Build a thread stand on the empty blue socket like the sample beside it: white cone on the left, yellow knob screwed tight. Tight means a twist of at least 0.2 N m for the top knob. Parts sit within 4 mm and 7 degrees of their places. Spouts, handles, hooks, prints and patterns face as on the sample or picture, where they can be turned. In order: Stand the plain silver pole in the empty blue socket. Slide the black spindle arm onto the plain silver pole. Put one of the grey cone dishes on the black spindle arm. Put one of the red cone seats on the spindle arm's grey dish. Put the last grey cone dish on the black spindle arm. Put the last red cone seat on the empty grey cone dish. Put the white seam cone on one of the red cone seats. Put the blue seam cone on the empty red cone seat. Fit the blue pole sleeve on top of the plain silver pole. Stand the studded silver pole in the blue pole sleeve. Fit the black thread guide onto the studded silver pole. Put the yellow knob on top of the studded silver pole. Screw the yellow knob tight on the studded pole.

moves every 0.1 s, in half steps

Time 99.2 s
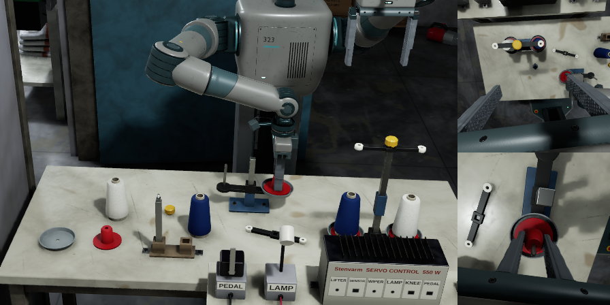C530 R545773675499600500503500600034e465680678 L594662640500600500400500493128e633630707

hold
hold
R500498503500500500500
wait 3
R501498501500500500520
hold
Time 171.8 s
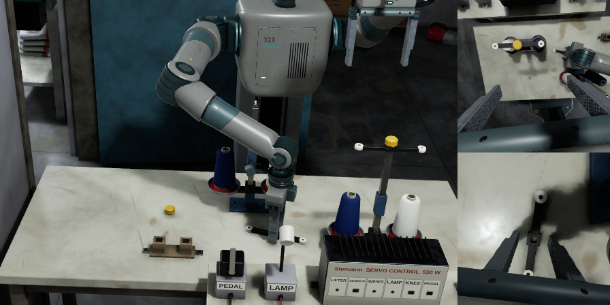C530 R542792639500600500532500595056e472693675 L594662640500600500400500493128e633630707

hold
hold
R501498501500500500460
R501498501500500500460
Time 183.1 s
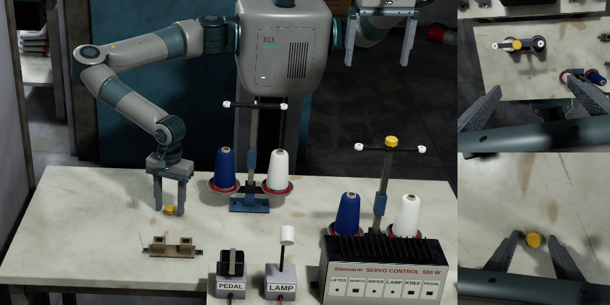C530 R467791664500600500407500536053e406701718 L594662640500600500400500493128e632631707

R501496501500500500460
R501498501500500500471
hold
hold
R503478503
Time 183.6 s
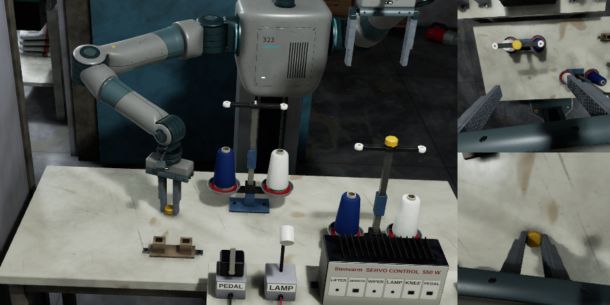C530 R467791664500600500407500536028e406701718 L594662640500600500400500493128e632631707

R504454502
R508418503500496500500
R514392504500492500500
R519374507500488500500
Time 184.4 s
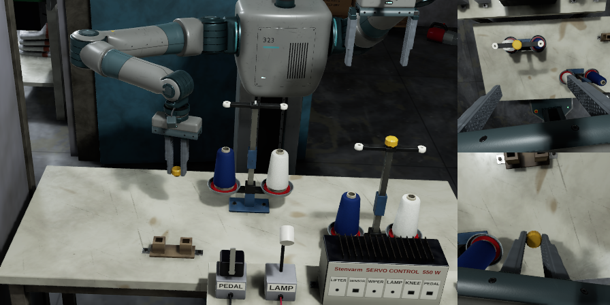C530 R472756665500600500403500525028e406688719 L594662640500600500400500493128e632631707

R532364509501480501500
R536366510500478500500
R542368511500472500500
R553372514500466500500e538438471
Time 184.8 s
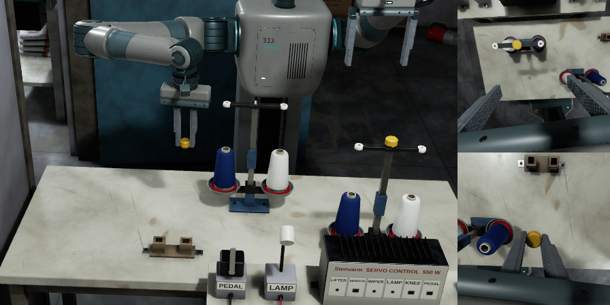C530 R477736666500600499401500513028e409679716 L594662640500600500400500493128e632631707

R562376514500462500500
R569378516500458500500
R571382516500458500500
R569386516501458501500e558438463
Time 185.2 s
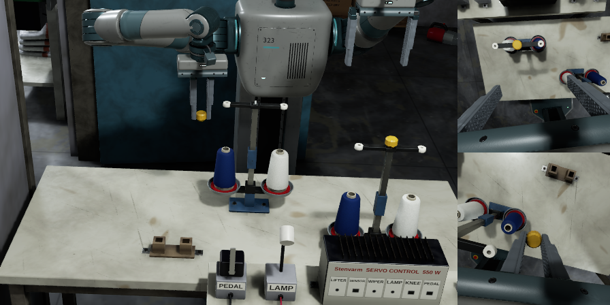C530 R488716668500600499400500490028e417668711 L594662640500600500400500493128e632631707

R567394515500458500500e559428473
R566418516500458500500e556428482
R566444516500458500500e550446481
R569464516500458500500e551464476
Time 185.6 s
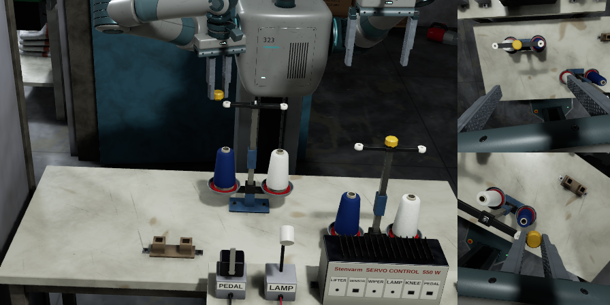C530 R500700671500600500407500463028e426657707 L594662641500600500400500493128e632631707

R571472516500456500500e553476469
R574476516500454500500e556480466
R577478517500452500500e557484465
R577482517500452500500e557488465
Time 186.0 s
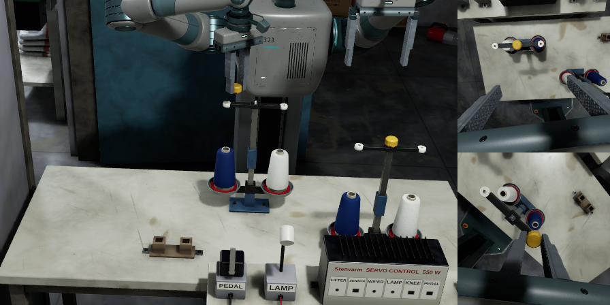C530 R512697673499600500420499440028e435652702 L594662640500600500400500493128e632631707

R576488518500454500500e557492465
R569500516499458499500e550498469
R556514514501466499500
R538528509501476499500
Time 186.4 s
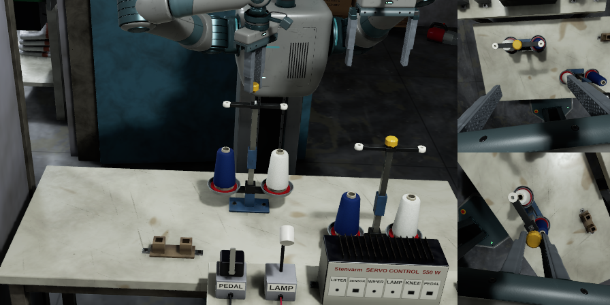C530 R522697675500600500435499424028e444651697 L594662640500600500400500493128e632631707

R519534507
R507528505499496499500
hold
R500504503
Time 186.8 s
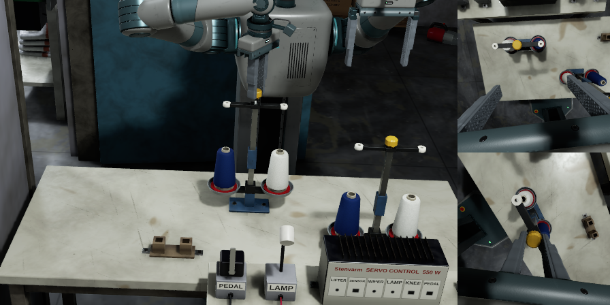C530 R525702676500600500439500421028e444654695 L594662640500600500400500493128e632631707

hold
hold
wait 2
R500502500
R500506500
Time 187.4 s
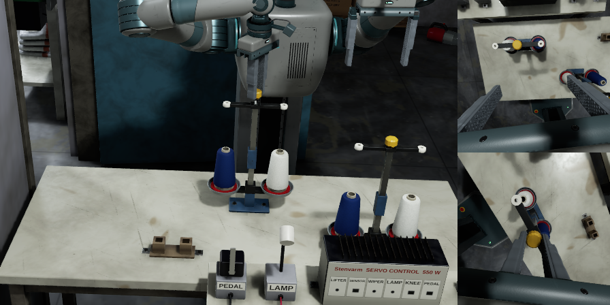C530 R525702676500600500439500421028e444654695 L594662640500600500400500493128e632631707

R500510500
R500510500
R501512501
R501512501
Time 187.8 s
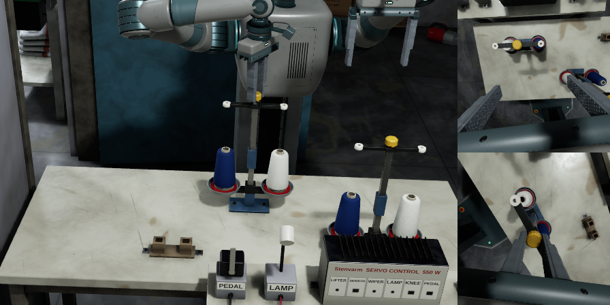C530 R524704675500600500439500421028e444655695 L594662640500600500400500493128e632631707

R500512503
R500510503
hold
R501498501
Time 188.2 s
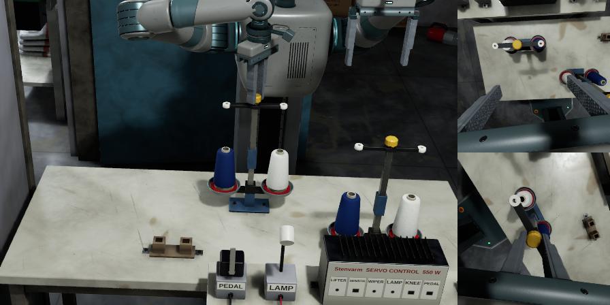C530 R524705675500600500439500421028e444656695 L594661641500600500400500493128e632630707

R501498501
hold
hold
hold
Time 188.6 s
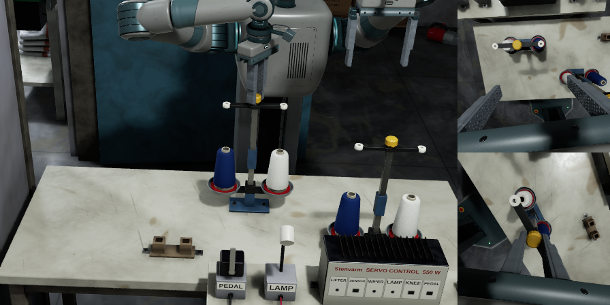C530 R524705675500600500439500421028e444656694 L594662640500600500400500493128e632631707

hold
R503498503500546500500
R501498501500592500500e502476511
R503498503500630500500
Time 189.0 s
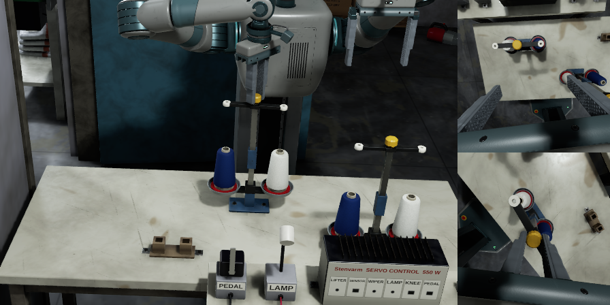C530 R524705675500600500424500435028e444655695 L594662640500600500400500493128e632631707

R501498501499640501500e500458521
R500498503499644501500
R500498503497644500500e503456524
R500498503497644500500
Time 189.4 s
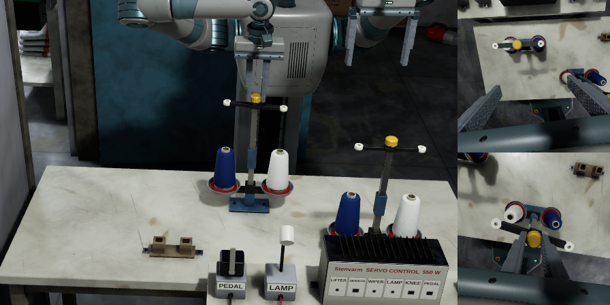C530 R525705675500600500400500501028e444648699 L594661640500600500400500493128e632630707

R501498501500644500500e507456526
R501498501500644500500
R501498501500644500500e513452526
R500498503499644501500
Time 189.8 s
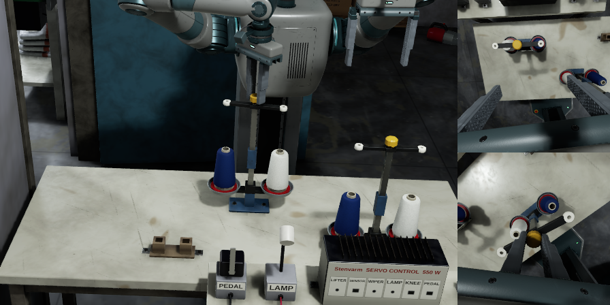C530 R525705675500600500442500581028e445640704 L594662640500600500400500493128e632631707

R500498503499644501500e516450529
R500498503499644501500
R500498503499644501500e523450531
R500498503500644500500
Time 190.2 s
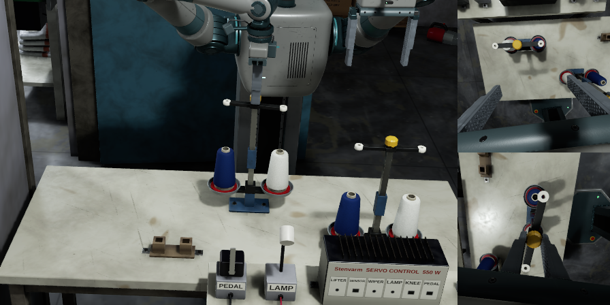C530 R525705675500600500521500598028e447632709 L594662640500600500400500493128e632630707

R500498503500644500500e529448535
R500498503500644500500
R500498503500644500500e539444537
R500498503501644501500
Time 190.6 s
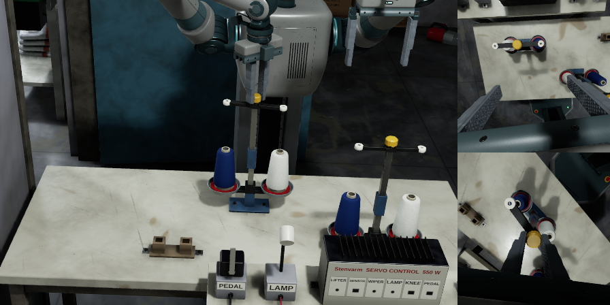C530 R525705675500600500587500550028e451623716 L594662640500600500400500493128e632631707

R500498503501644501500
R501498501500644500500e552446539
R501498501500644500500
R500498503500644500500
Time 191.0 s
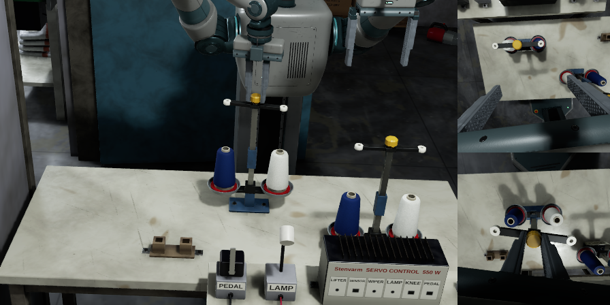C530 R525705675500600500595500469028e458613723 L594662640500600500400500493128e632630707

R500498503500644500500e570448545
R500500503500642500500
R501498501500636500500e568462536
R501498501500596500500
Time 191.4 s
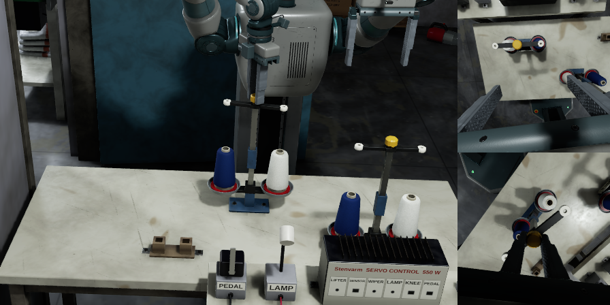C530 R525705675500600500550500414028e469605732 L594662641500600500400500493128e632630707

R501498501500552500500
hold
hold
hold
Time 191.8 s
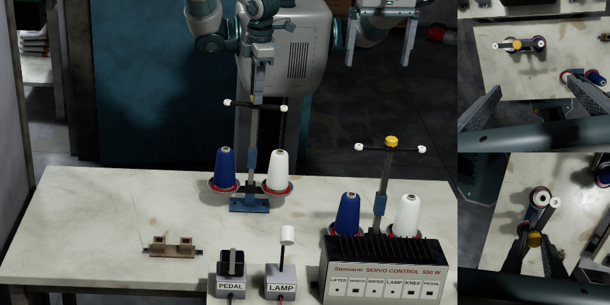C530 R525705675500600500520500402028e472603733 L594662640500600500400500493128e632631707

R500498503500500500500
R500498503500500500516
hold
hold
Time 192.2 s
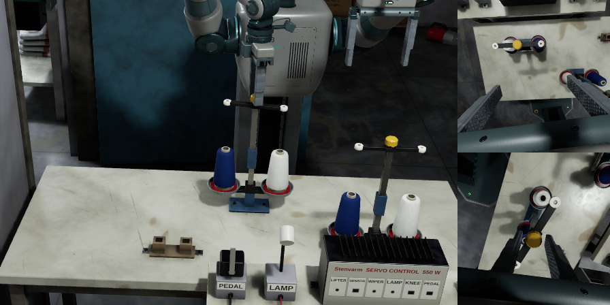C530 R525705675500600500520500402044e472603733 L594662640500600500400500493128e632631707

hold
R501500504500476500500e465526467
R501500504500434500500e414568429
R500500503501396499500e378610395
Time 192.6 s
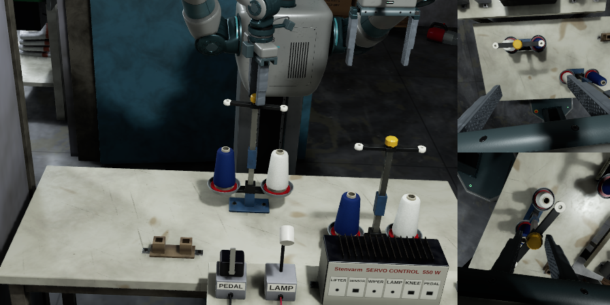C530 R525705676500600500532500405044e467607730 L594661641500600500400500493128e632631707

R496500498500374500500e390614397
R494498497499368499500
R500498500499366499500
R503496503500366500500
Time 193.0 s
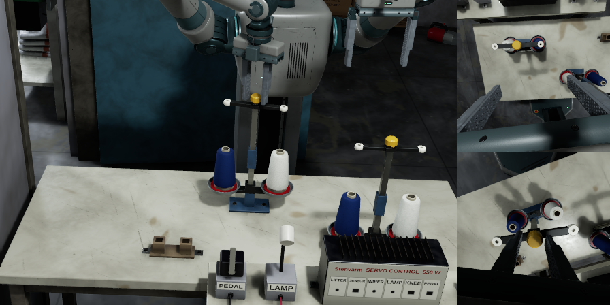C530 R524705675500600500592500461044e451623716 L594662640500600500400500493128e632631707

R503498503500366500500e478554458
R501498501500366500500
R500500503500364500500
R500500503500364500500e486550464
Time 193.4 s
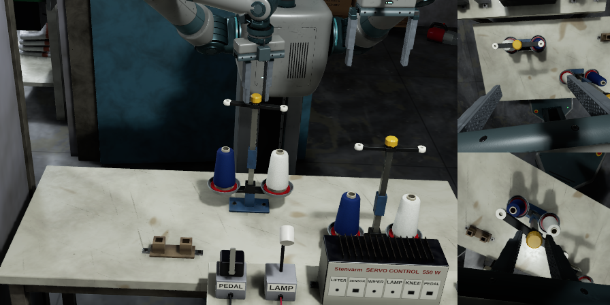C530 R525705675500600500593500538044e447632709 L594662640500600500400500493128e632631707

R500500503500364500500
R501498504500364500500
R501498501500364500500e493546469
R501498501500366500500e498536474
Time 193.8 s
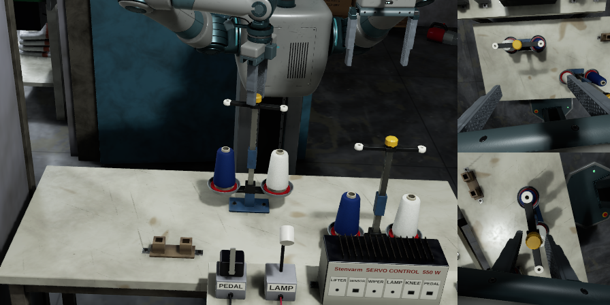C530 R525705675500600500538500592044e445640704 L594662640500600500400500493128e632631707

R501498501500368500500e500530479
R501498504500370500500
R501498504500368500500e500538476
R500498503500366500500
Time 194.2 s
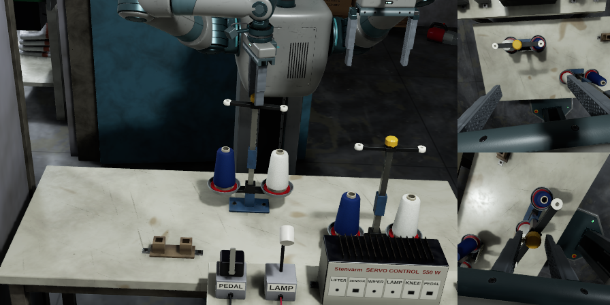C530 R525705676500600500463500593044e444645701 L594662640500600500400500493128e632631707

R501500501500364500500
R501500501500364500500e503542473
R501500501499364501500
R501498501499364501500
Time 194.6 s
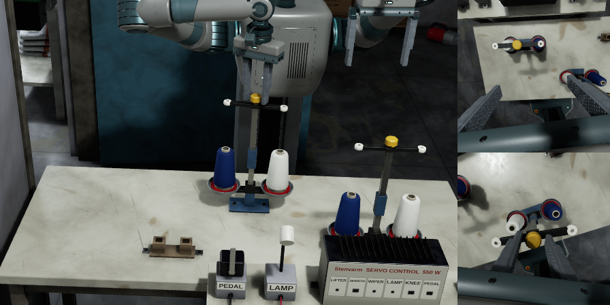C530 R525705675500600500408500540044e444652697 L594662640500600500400500493128e632631707

R500498503499364501500e505540476
R500498503501364501500
R500498503501366501500
R501498504500384500500e508532482
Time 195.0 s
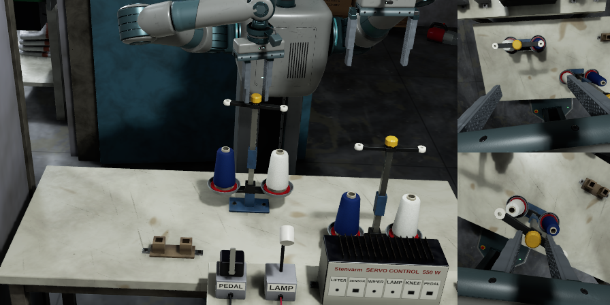C530 R525705675500600500407500463044e444659693 L594662640500600500400500493128e632630707

R501500501500426500500
hold
hold
hold
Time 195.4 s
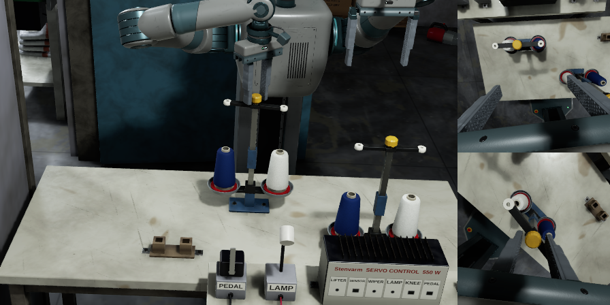C530 R525705675500600500418500443044e445661692 L594662640500600500400500493128e632631707

hold
R501498501500500500460
R501498504500500500460
R501498504500500500460
R501498504500500500490
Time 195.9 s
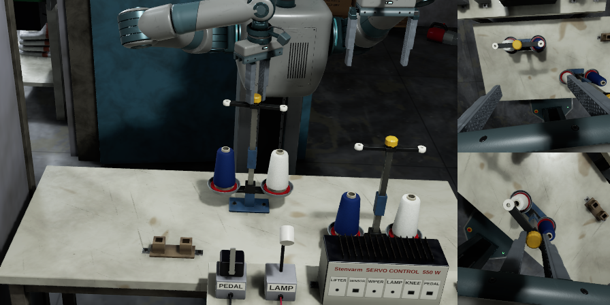C530 R525705675500600500418500443029e445661692 L594662640500600500400500493128e632631707

R501498501500500500490
R501498501500500500490
R501498501500520500500e498480510
R500498503500562500500e495460521
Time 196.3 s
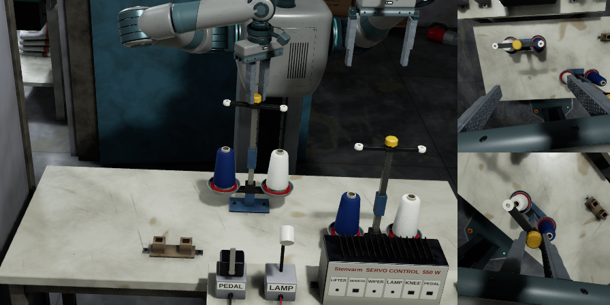C530 R525705675500600500415500447029e445660692 L594662640500600500400500493128e632631707

R500498503500604500500
R500498503500630500500e496454525
R500498503500638500500
R501498501500640500500
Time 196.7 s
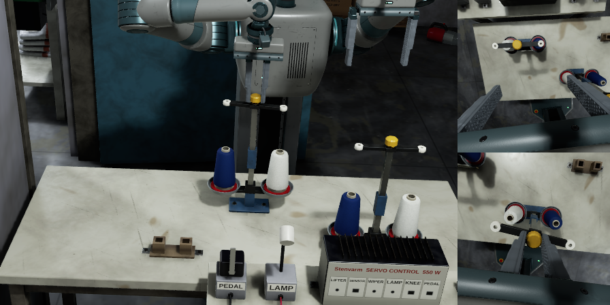C530 R525705675500600500401500517029e444652697 L594662640500600500400500493128e632631707

R501498501500640500500e503460521
R501498501499640501500
R500498503499638501500
R500498503499634501500
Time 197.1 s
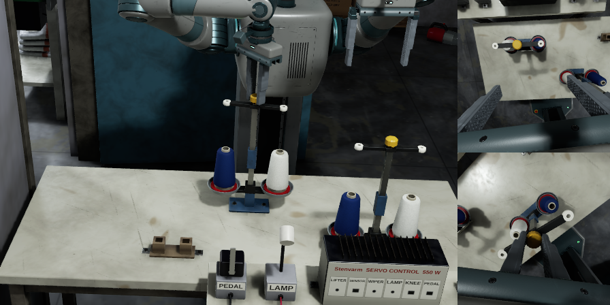C530 R525706675500600500444500583029e444645701 L594662640500600500400500493128e632631707

R500498503499632501500
R500498503500634500500
R500498503500636500500e510460523
R500498503499638501500
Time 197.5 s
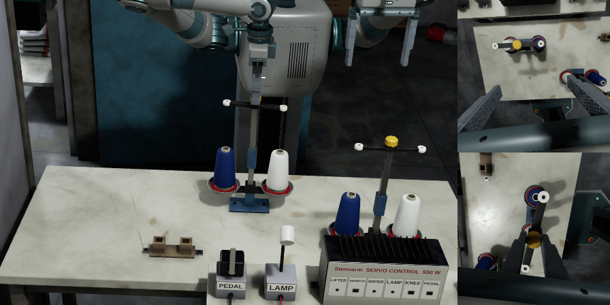C530 R525706675500600500508500600029e445640704 L594662640500600500400500493128e632631707

R500498503499640501500
R501498501499640501500e520454528
R501498501500640500500
R501498501501640501500e527448532
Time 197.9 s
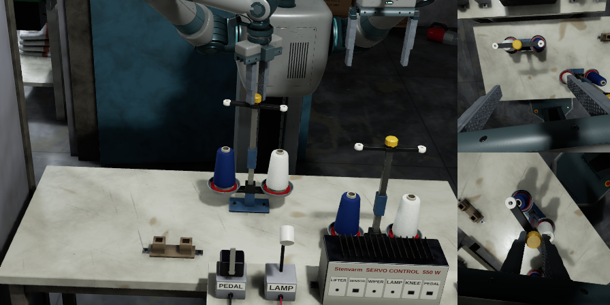C530 R525706675500600500578500563029e447632709 L594662640500600500400500493128e632631707

R500498503501640501500
R500498503501640501500
R500498503500640500500e534448537
R500498503500640500500
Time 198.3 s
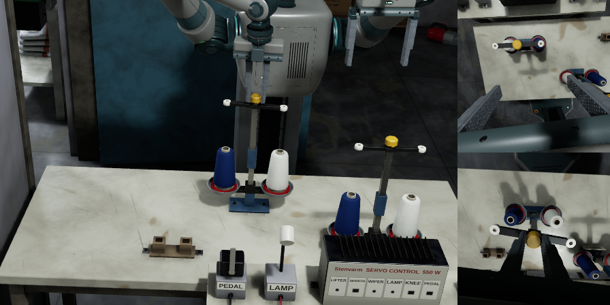C530 R525706675501600500597499477029e451623716 L594662640500600500400500493128e632631707

R500498503501640501500
R500498503501640501500
R501498501501640501500e557446543
R501498501500642500500
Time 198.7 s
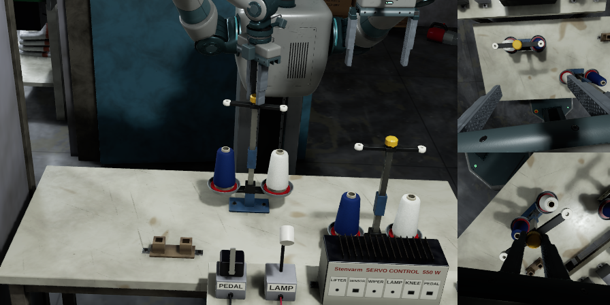C530 R525706675500600500558500419029e458614723 L594662640500600500400500493128e632631707

R501498504500628500500
R500498503500586500500
R500498503500542500500
hold
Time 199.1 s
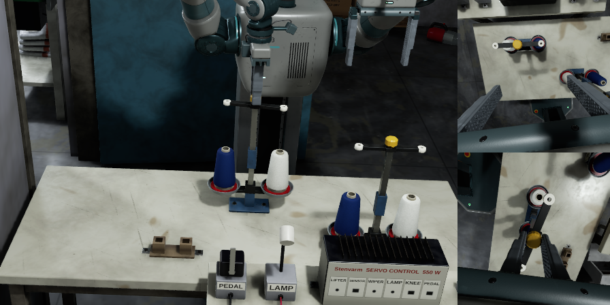C530 R525706675500600500504500400029e466607730 L594662641500600500400500493128e632631707

hold
hold
R501498501500500500515
hold
